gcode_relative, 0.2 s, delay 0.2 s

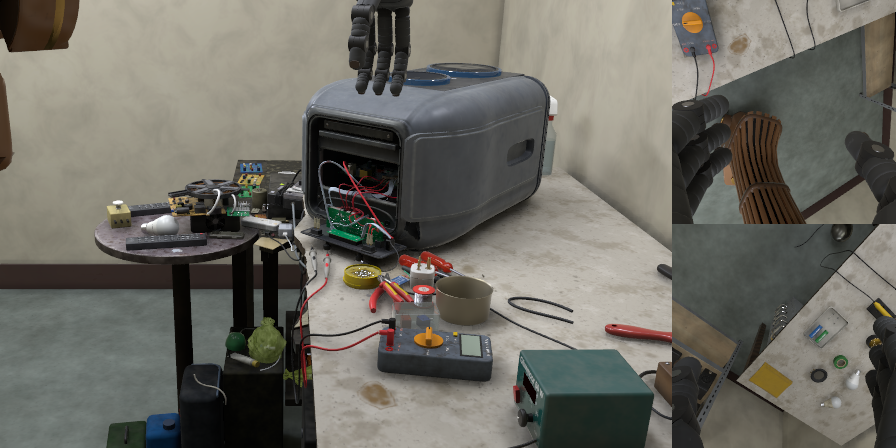R 668 11 554, 0 0 -100, 0 100 0, 126, tips 0 -75 145, 23 74 147, 0 74 147, -23 74 147. L 493 450 422, 17 -36 -92, 35 -85 40, 89, tips 0 58 146, 23 -49 147, 0 -49 147, -23 -49 147. Camera 1082 -279 544, -62 71 -33, 75 67 3

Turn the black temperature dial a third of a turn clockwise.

T1 G91 G1 X1.8 Y4.5 Z0.0 A0.0 B0.0 C0.3 S126.1
T2 G91 G1 X18.7 Y0.9 Z-23.2 A-8.7 B-0.7 C7.8 S66.3
T2 M100 (thumb) 0.0 -6.3 0.5
T2 M100 (index) 0.0 -0.3 0.0
T2 M100 (middle) 0.0 -0.3 0.0
T2 M100 (ring) 0.0 -0.3 0.0
